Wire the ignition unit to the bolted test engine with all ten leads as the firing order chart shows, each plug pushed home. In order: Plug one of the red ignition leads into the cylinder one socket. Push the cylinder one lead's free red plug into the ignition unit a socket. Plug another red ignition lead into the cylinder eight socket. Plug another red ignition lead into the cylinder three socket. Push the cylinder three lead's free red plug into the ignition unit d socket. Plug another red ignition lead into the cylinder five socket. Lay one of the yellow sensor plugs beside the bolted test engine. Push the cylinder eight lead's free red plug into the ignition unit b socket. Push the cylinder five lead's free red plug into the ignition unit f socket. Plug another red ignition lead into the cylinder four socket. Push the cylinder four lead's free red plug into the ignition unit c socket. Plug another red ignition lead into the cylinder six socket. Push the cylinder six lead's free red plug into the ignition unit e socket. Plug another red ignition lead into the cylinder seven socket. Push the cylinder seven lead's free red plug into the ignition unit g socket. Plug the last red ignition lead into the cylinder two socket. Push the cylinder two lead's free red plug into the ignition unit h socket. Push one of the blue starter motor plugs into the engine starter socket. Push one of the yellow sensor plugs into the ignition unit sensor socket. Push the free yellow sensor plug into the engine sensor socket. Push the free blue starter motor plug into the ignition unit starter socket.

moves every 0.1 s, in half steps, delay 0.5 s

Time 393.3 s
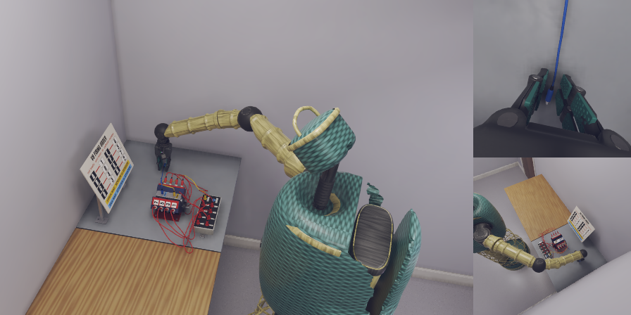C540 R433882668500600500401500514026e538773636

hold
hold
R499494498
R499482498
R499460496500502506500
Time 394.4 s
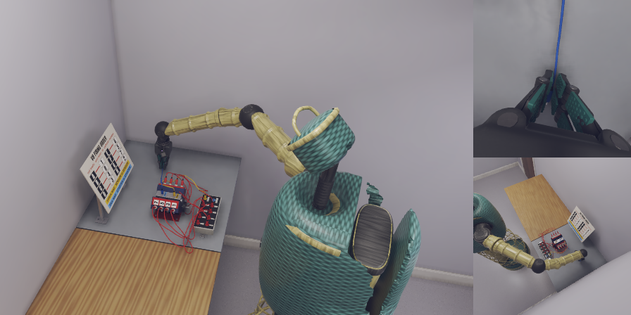C540 R433875668495600501401495515009e542769639

R510388455498514570500
R526412457489518560500
R538434461482520552500
R545450467479520545500
R548462470476518537500
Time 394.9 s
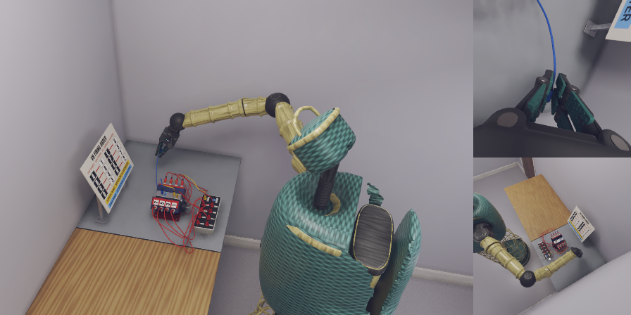C540 R430845659448585509417447519009e575759649

R549472472476516531500
R550476474475516529500
R549478476474516527500
R548480479475512525500
R543482479477510524500
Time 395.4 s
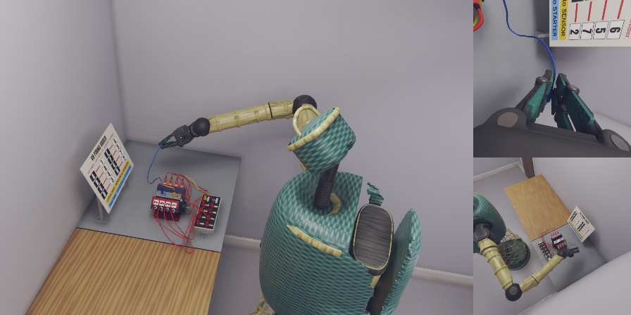C540 R440828650418555512453422541009e604763650

R541484479477510524500
R541484479477508522500
R542488477477508522500
R545496473476508520500
R548504470476506520500
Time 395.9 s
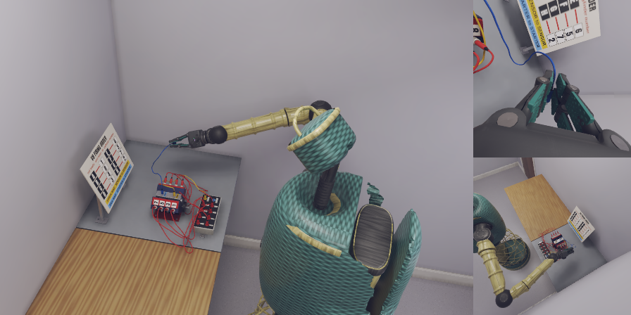C540 R453821643408537514479425563009e621767648

R551506467474504521500
R563526458471506520500
R576550446467506520500
R583568439466504518500
R584576435467502515500
